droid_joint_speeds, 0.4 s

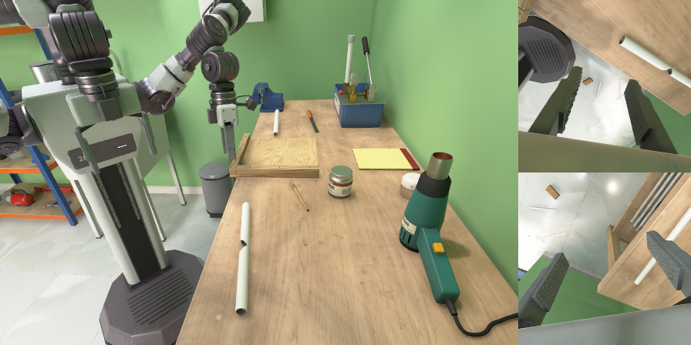R joints 137 3 -102 88 -84 47 172, 446 9 246, 0 0 -100, 0 100 0, 104. L joints -27 134 41 125 -59 28 52, 431 262 151, 14 -11 -98, 92 -35 17, 55. Torso joints 642. Camera 1027 -64 495, -70 49 -52, 61 79 -7

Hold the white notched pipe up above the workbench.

[0.00, 0.00, 0.00, 0.00, 0.00, 0.00, 0.00, 0.00, -0.23, -0.01, -0.10, -0.09, 0.24, -0.29, -1.82, 0.47, 0.000]
